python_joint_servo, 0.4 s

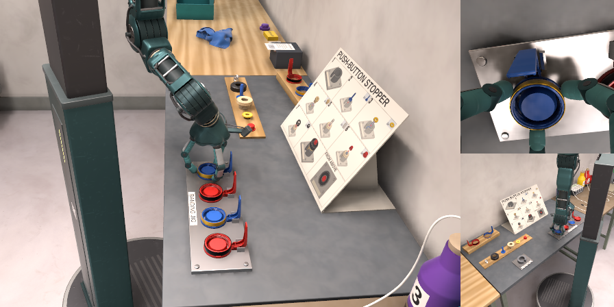R joints 88 -14 96 36 -101 64, 150 -172 825, 0 0 -100, -87 -49 0, 58, tips 0 -37 151, 32 19 151, -32 19 151. Torso joints 832. Base. Camera -290 -1005 1486, 43 72 -54, 87 -49 5
arm.servo_j([1.531, -0.242, 1.676, 0.621, -1.758, 1.109])
arm.gripper.move(0.058)
arm.move_thumb(0.000, -0.037, 0.151)
arm.move_index(0.032, 0.019, 0.151)
arm.move_middle(-0.032, 0.019, 0.151)
torso.move(0.832)
base.move(0.000, 0.000, 0.000)

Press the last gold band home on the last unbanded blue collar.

arm.servo_j([1.518, -0.265, 1.812, 0.640, -1.843, 1.186])
arm.gripper.move(0.073)
arm.move_thumb(0.000, -0.045, 0.152)
arm.move_index(0.039, 0.023, 0.152)
arm.move_middle(-0.038, 0.022, 0.152)
